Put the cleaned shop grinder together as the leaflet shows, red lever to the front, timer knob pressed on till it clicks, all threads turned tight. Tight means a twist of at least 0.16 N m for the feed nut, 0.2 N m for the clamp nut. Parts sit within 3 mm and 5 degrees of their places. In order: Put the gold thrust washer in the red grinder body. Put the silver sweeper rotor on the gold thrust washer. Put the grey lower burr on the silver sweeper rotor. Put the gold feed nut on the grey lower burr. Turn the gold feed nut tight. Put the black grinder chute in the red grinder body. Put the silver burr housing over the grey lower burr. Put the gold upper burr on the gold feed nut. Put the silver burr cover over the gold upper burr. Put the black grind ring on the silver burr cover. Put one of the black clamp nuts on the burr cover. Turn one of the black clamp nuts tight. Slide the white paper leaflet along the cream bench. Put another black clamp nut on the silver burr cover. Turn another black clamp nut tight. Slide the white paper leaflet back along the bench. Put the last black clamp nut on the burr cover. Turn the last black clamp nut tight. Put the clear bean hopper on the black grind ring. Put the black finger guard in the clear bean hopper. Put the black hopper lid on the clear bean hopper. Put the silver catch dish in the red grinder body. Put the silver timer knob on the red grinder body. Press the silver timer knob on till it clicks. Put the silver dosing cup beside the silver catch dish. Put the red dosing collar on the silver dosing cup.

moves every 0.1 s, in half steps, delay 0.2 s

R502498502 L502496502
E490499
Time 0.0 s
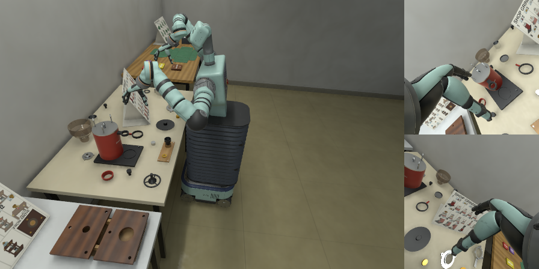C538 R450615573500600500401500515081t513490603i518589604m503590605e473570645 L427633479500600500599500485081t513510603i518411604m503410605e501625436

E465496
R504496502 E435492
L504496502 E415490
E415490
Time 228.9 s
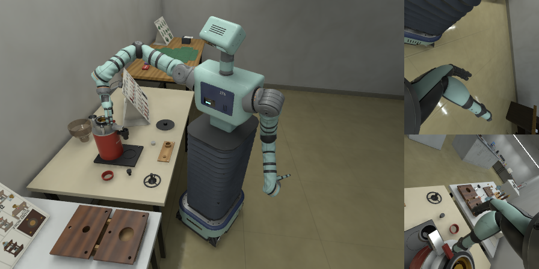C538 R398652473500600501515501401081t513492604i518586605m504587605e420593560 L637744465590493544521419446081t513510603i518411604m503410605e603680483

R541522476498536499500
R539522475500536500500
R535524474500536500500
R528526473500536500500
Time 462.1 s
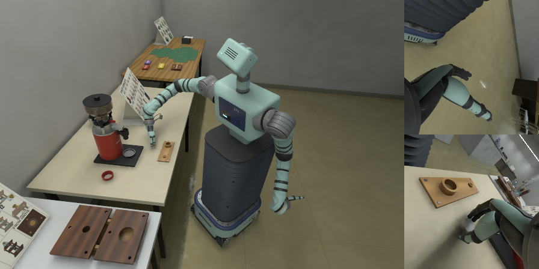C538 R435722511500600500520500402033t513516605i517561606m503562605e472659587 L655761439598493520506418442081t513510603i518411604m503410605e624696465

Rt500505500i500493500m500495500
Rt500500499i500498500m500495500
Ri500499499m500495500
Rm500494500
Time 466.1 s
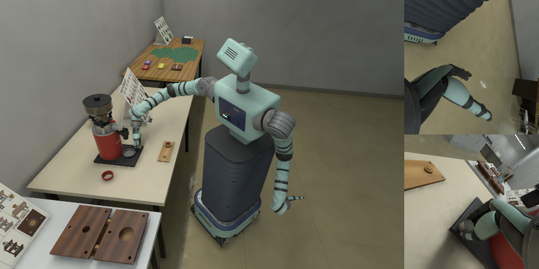C538 R416717497501600497498497400021t513520604i517554606m503554605e461662575 L655761439598493520506419442081t513510603i518411604m503410605e624696465

Rt500498500i500502500
Rt500498500i500502500m500502500
Rt500495499i500507499m500507499
Rt500495500i500509499m500509499
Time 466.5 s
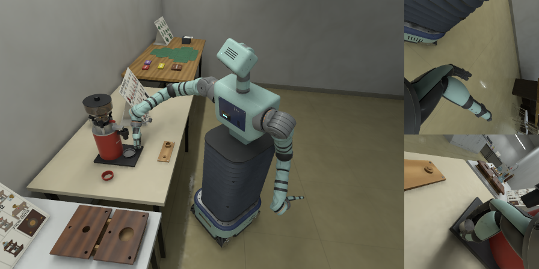C538 R416717497501600497498497400026t512518605i518556606m503556606e461662575 L655761439598493520506418442081t513510603i518411604m503410605e624696465

Rt500498500i500507500m500507500
Ri500503500
hold
hold
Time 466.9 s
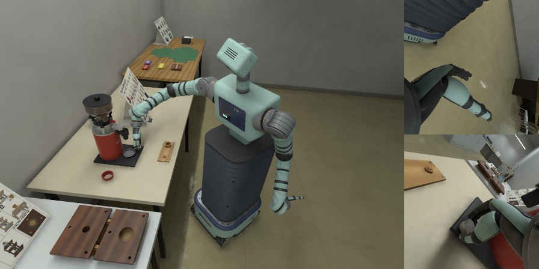C538 R416717497501600497498497400037t512514604i518564605m503564605e461662575 L655761439598493520506418442081t513510603i518411604m503410605e624696465

hold
R502494501504500502500
R503488503506500502500
R503480503504500502500
R502478501
R503484499
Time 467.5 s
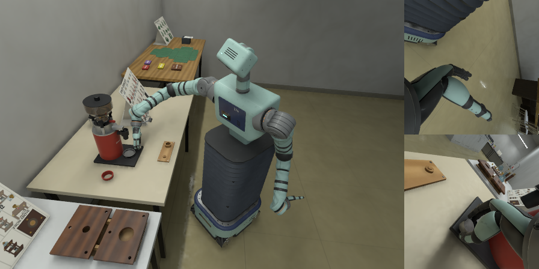C538 R416716498500600499498499400037t512514604i518564605m503564605e461660575 L655761439598493520506418442081t513510603i518411604m503410605e624696465

R503492499
hold
hold
Rt501506500i500495500m501494500
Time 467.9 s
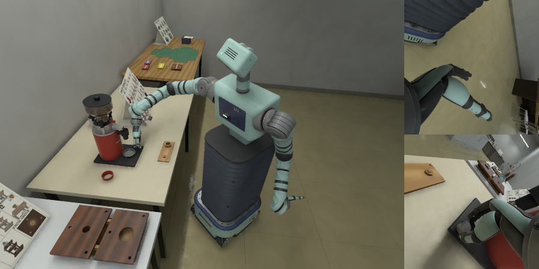C538 R416714498500600500498500400037t512514604i518564605m503564605e460659576 L655761439598493520506418442081t513510603i518411604m503410605e624696465

hold
Ri500495500m500494500
Rt500504500i500494500m500494500
Rt500504500i500495500m500494500
Ri500494500m500494500
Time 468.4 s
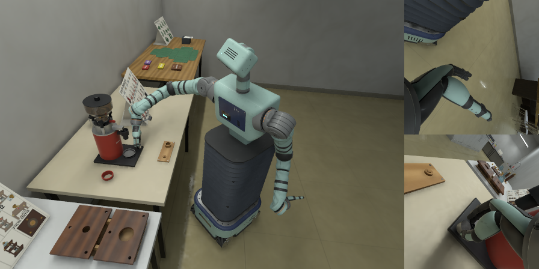C538 R416714498500600500498500400026t513520604i518559605m504558606e460659576 L655761439598493520506418442081t513510603i518411604m503410605e624696465

R502496501t500504500i500494500m500494500
Rt500504500i500494500m500494500
Rt500504500i500494500m500494500
Rt500504500i500494500m500494500
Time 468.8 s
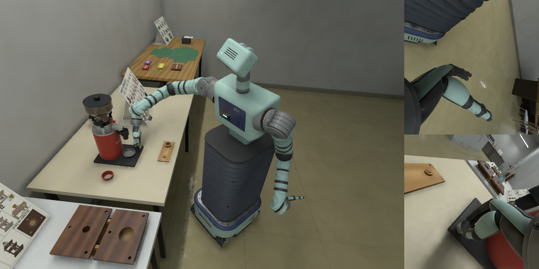C538 R416714498500600500498500400015t513524604i518552606m504551606e460659576 L655761439598493520506418442081t513510603i518411604m503410605e624696465

Rt500505500i500494500m500494500
Rt499505500i500494499m500495499
Rt499505500i500496499
Rt500505500
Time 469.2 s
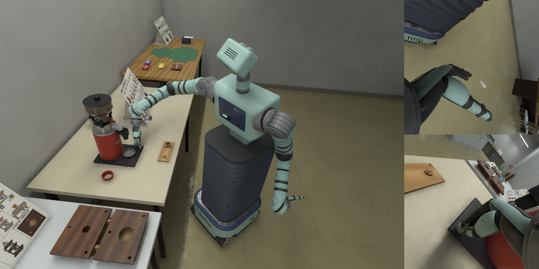C538 R416714498500600500498500400003t513529605i518545606m504544606e460659576 L655761439598493520506418442081t513510603i518411604m503410605e624696465

Rt500505500i500499500
Rt501504499i500498500m500499500
Rt502515494i499489496m500495498
Rt504528485i498480490m501491495
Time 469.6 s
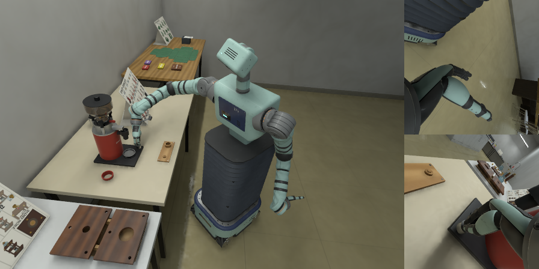C538 R416714498500600500498500400000t513533605i518543606m504542605e460659576 L655761439598493520506418442081t513510603i518411604m503410605e624696465

Rt503522489i498484492m501493496
Rt502512495i499491496m500497498
Rt501502499i500498499m498501500
Rt500499500i500499500m498502501
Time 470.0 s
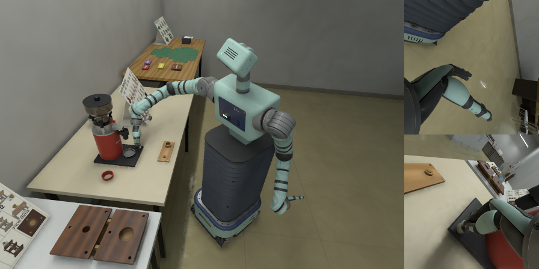C538 R416714498500600500498500400000t512538603i518541605m505539604e460659576 L655761439598493520506418442081t513510603i518411604m503410605e624696465

hold
Rt500500499
R503500499
R502506501
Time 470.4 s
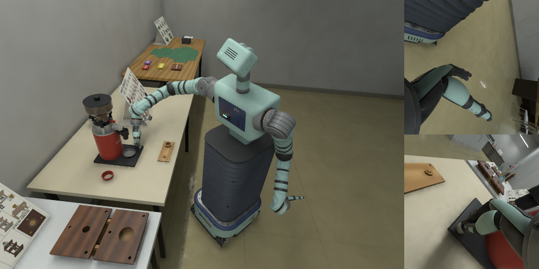C538 R416714498500600500498500400000t512536603i519542606m503541605e460659576 L655761439598493520506418442081t513510603i518411604m503410605e624696465

R502510501
R502516501m501500500
R501520503503500499500
R501520503t502515494i499490495m501496498
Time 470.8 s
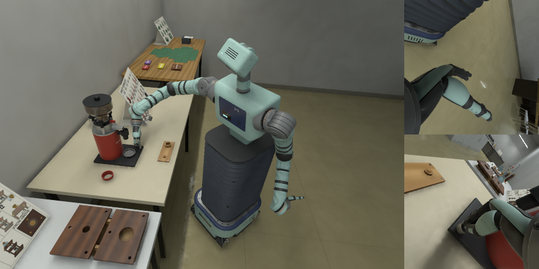C538 R416714497499600499498499400000t512535603i519541605m503540604e461660575 L655761439598493520506419442081t513510603i518411604m503410605e624696465

R500522504t504528485i497481490m500491495
Rt506535478i496478486m500489493
R501522503t506532479i495483489
Rt505530480i497482488
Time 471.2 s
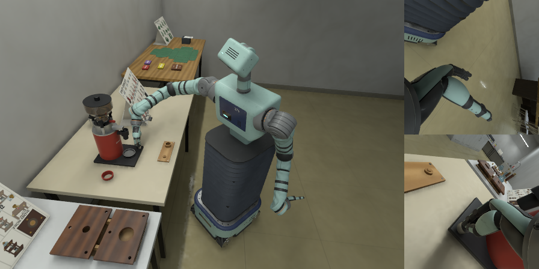C538 R416715497500600500498500400000t512539602i518536603m505539603e460660575 L656761439598494520506419442081t513510603i518411604m503410605e624696465

Rt506530481i497481488m500490494
hold
hold
R497512503
R497504503t505523486i498486491m501492496
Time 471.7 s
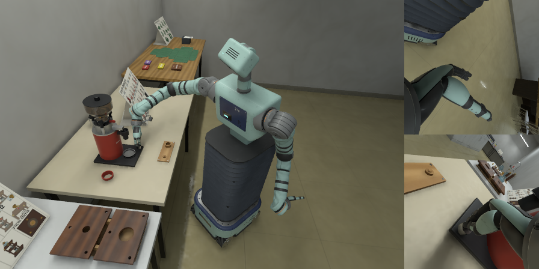C538 R416715497500600500498500400000t511541602i517536603m504539603e460660575 L656761439598494520507419442081t513510603i518411604m503410605e624696465

R497496503t505521488i498487492m501493496
R497490503m501493497
R500490500t507529480i497481487m502490494
R504492500
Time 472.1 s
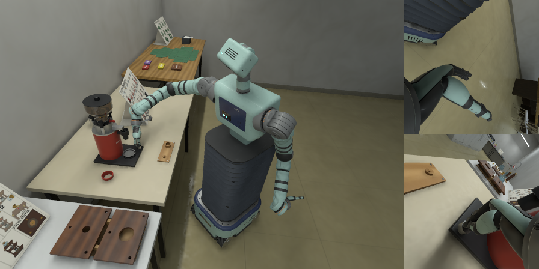C538 R416715498500600500498500400000t511541602i517536603m502539603e460659575 L655761439598493520506419442081t513510603i518411604m503410605e624696465

Rt507528481i497481488
Rt507525483i498483489
Ri498484490
Rt504512492i499494496m501497497
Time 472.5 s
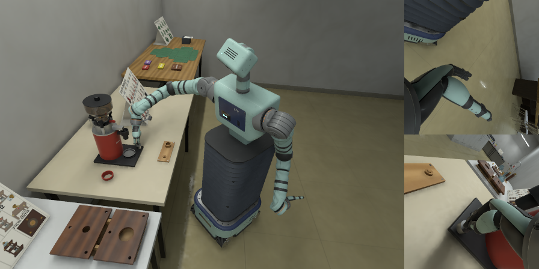C538 R416714498500600500498500400000t511545600i517535602m503540604e460659576 L655761439598493520506418442081t513510603i518411604m503410605e624696465

Rt502487503i502514502m500513501
Rt501470506i503527503m500522502
Rt501469506i502527503
Rt500469505i502526503m500513501
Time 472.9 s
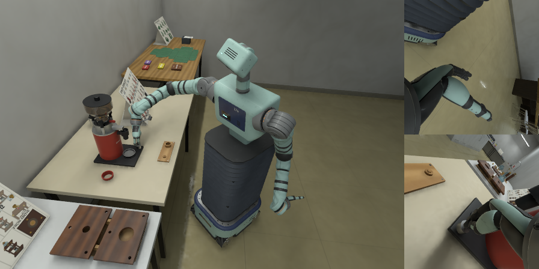C538 R416714498500600500498500400000t511544599i518540602m503548604e460659576 L655761439598493520506418442081t513510603i518411604m503410605e624696465

Rt500485500i499512500m501508499
hold
Rm501504500
Rt501499500
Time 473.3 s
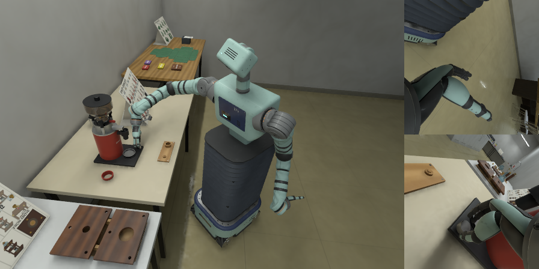C538 R416714498500600500498500400039t511513605i519566605m503564605e460659576 L655761439598493520506418442081t513510603i518411604m503410605e624696465

Rt501500500i499500501
hold
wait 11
R502504501
R502510501
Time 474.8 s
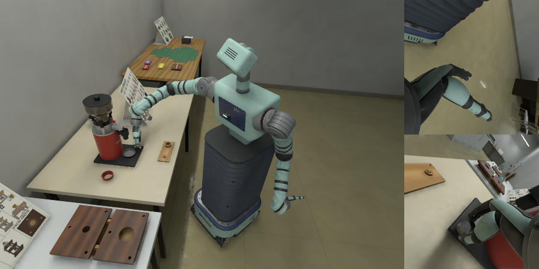C538 R416714498500600500498500400041t512513605i518566606m504565605e460659576 L655761439598493520506418442081t513510603i518411604m503410605e624696465

R503512499
R503512499
hold
hold
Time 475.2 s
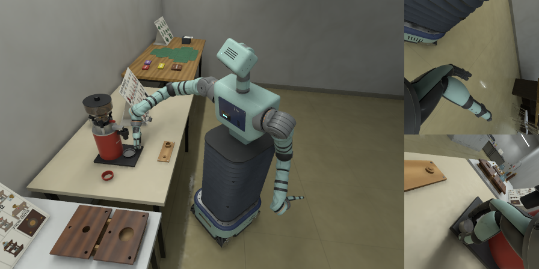C538 R416717498500600500498500400041t512513605i518566606m504565605e461661575 L655761439598493520506418442081t513510603i518411604m503410605e624696465

hold
Rt500505500i500494500m500495500
hold
Rt500505500i500494500m500495500
Rt500505500i500493500m500495500
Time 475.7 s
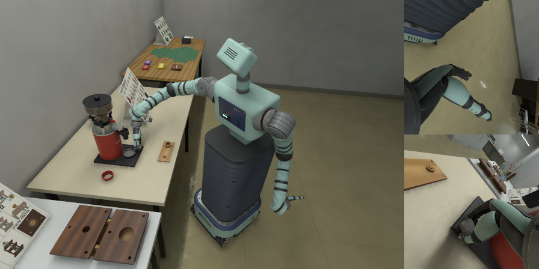C538 R416717498500600500498500400034t512515605i518562606m504562605e461661575 L655761439598493520506418442081t513510603i518411604m503410605e624696465

Rt500504500i500493500m500495500
Rt500505500i500493500m500495500
Rt500505500i500498499m499500500
Rt500502500m500501500
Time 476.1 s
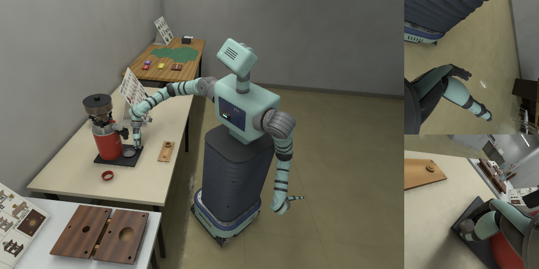C538 R416717498500600500498500400025t512520605i518557606m504558605e461661575 L655761439598493520506419442081t513510603i518411604m503410605e624696465

R501498503t501508498i500491497m500497499
Rt502516495i499484496m500493498
Rt502522492i499480493m500490496
Ri499481494m500491497
Rm501491497
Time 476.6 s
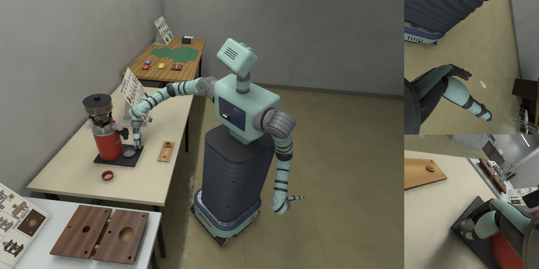C538 R416718498500600500498500400020t513523604i518555606m503557605e461661575 L655761439598493520506419442081t513510603i518411604m503410605e625696465

Ri498482494
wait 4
R500492500
R500488500
hold
R500488500
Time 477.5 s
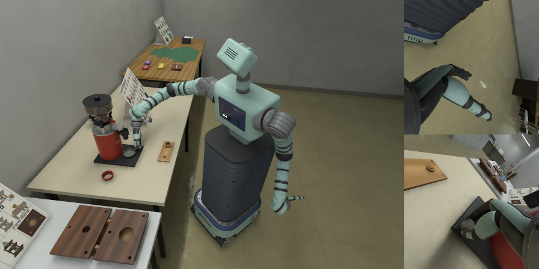C538 R416717498500600501498501400021t513523604i517556606m504557605e461661575 L655761439598493520506419442081t513510603i518411604m503410605e625696465

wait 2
Rt500516495i500485495m500493497
Rt500506499i500495499m500498499
Rt500499500i500501500m500501500
Rt500499500i499501500m500501500
Rt500499500i499502500m500502500
R502494501t500498500i500502500m500502500
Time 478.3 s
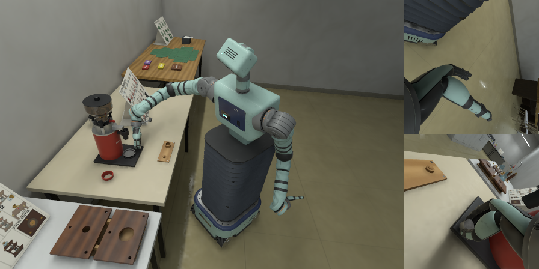C538 R416717498500600500498500400025t513521605i517558606m503558606e461661575 L655761439598493520506418442081t513510603i518411604m503410605e625696465

Rt500495500i500506499m500505500
Rt500490500i500512499m500510500
Rt500485500i500514499m500515500
Rt500483500i501516500m500517500
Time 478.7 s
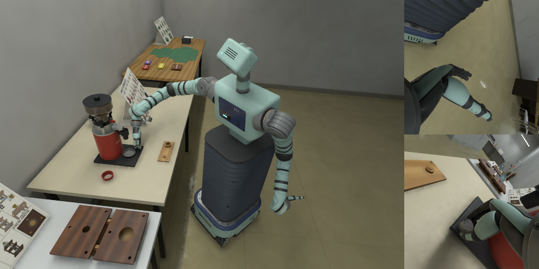C538 R416716498500600500498500400034t513516605i517564606m503563606e461661575 L655761439598493520506419442081t513510603i518411604m503410605e624696465

Ri501510500m500511500
hold
hold
hold
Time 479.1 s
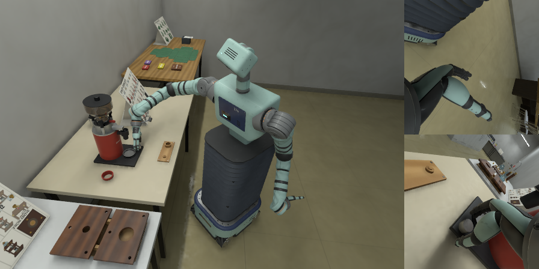C538 R416716498500600500498500400066t513501605i518579606m503579606e461661575 L655761439598493520506418442081t513510603i518411604m503410605e624696465

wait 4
R502492501
R502468501
R501444509499504502500
R496432535500512504500
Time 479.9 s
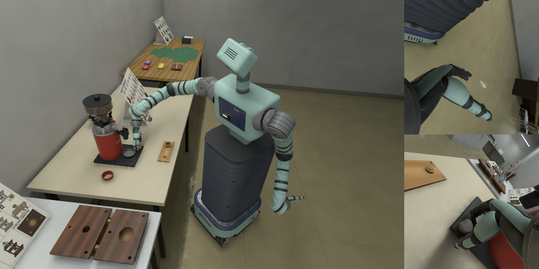C538 R416714498500600500498500400067t513499605i518579606m503579606e460659576 L655761439598493520506418442081t513510603i518411604m503410605e624696465

R492426562501518509500
R488426575502522512500
R486430581502526510500e539418553
R486432581502526510500e542428545
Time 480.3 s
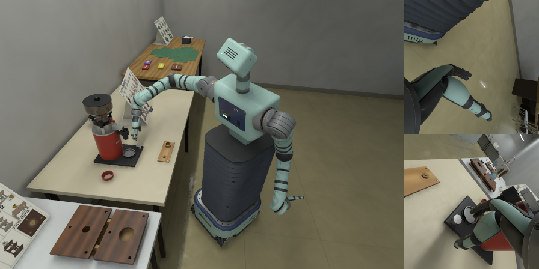C538 R413698510493600501485500401067t513499605i518579606m503579606e465643586 L655761439598493520506418442081t513510603i518411604m503410605e625696465

R487432579504524510500e548452541 Le501500498
R487430579504524510500
R486430581504526510500
R486430581506526511500
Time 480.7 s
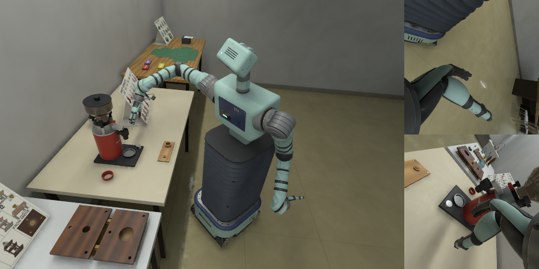C538 R409684527486599504466500406067t513499605i518579606m503579606e475633596 L655761439598493520506419442081t513510603i518411604m503410605e625696465

R486430581506526511500
R485430583507526509500
R485432583509526510500
R485432583509526510500
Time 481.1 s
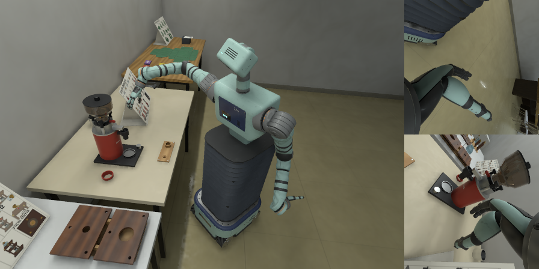C538 R406669545480597511449499414067t513499605i518579606m503579606e484633602 L655761439598493520506418442081t513510603i518411604m503410605e625696465

R485430583510526508500
R486430581510528508500
R484430580510528508500
R485432583510526508500
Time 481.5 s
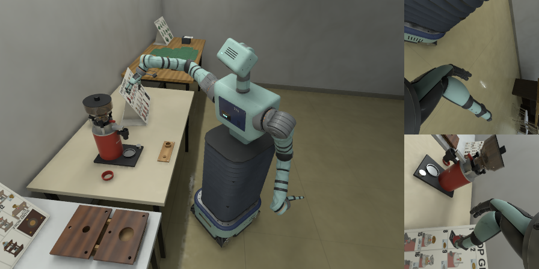C538 R402654563476595521433500426067t513499605i518579606m503579606e489631604 L655761439598493520506418442081t513510603i518411604m503410605e625696465

R485432583510526508500
R485432583510528506500
R485434578510526506500
R488446564510522506500
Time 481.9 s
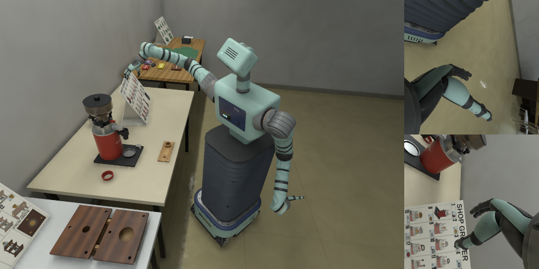C538 R398639582476592532420500440067t513499605i518579606m503579606e489627604 L655761439598493520506418442081t513510603i518411604m503410605e625696465

R493460547507516503500
R497478527506508502500
R501492509
hold
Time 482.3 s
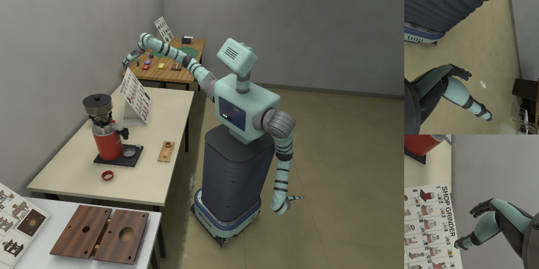C538 R396630592477589539414500449067t513499605i518579606m503579606e487624603 L655761439598493520506418442081t513510603i518411604m503410605e625696465

R504496502500502500500
hold
hold
B501500501
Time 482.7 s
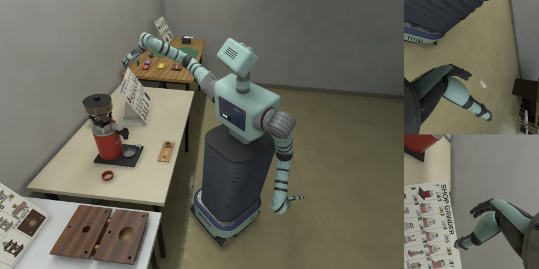C538 R396630592478589539413500450067t513499605i518579606m503579606e487624603 L655761439598493520506418442081t513510603i518411604m503410605e625696465

B508498509
B522495523
B536492537
B546490548
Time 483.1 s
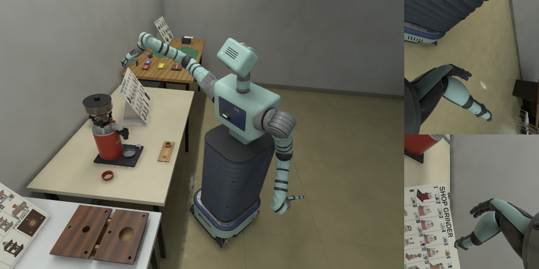C538 R391629586475589538415499447067t513499605i518579606m503579606e479624598 L654761441597494523509418443081t513510603i518411604m503410605e621696465

B552489553
B551489553
B545490547
R512490503 B534493536
